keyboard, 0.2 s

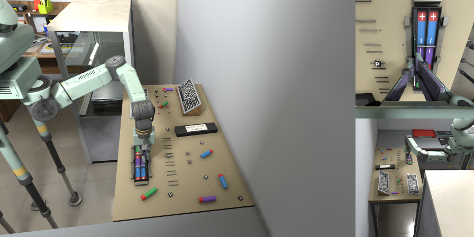R -97 723 640, 1 100 0, -99 1 -15, 1. Base. Camera 1554, 3 62 78, 100 -6 0

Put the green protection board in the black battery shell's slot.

> r4 z15
